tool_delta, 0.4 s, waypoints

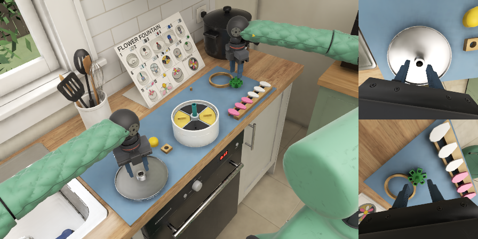R 185 707 1076, 0 100 0, 42 0 -91, 46. L -208 737 587, 0 100 0, 91 0 42, 43. Camera 799, -6 67 74, 100 10 0

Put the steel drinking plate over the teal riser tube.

R500500500500500500499 L500503526500500500500
